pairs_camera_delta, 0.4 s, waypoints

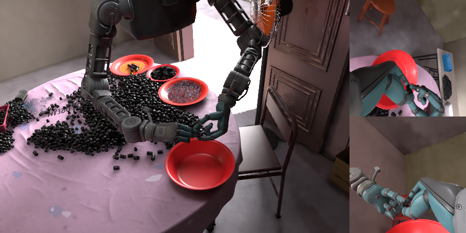R 72 60 971, 93 21 30, 33 -13 -93, 3, tips 15 34 124, 16 60 125, 7 45 65, -10 42 58. L 84 56 973, -91 41 -11, -41 -91 -2, 11, tips 15 -27 124, 15 -64 125, 6 -44 73, -10 -40 65. Base. Camera 807, -9 -78 -62

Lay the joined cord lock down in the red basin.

R: position x=+0 y=+0 z=+0 grip=-3 thumb thumb_x=+1 thumb_y=+6 thumb_z=-2 index index_x=+1 index_y=-6 index_z=-2 middle middle_x=+0 middle_y=+0 middle_z=+0 ring ring_x=+0 ring_y=+0 ring_z=-1 | L: position x=+0 y=+0 z=+0 grip=-11 thumb thumb_x=+5 thumb_y=-39 thumb_z=-19 index index_x=+8 index_y=+37 index_z=-20 middle middle_x=+0 middle_y=+0 middle_z=-4 ring ring_x=+0 ring_y=+0 ring_z=-4
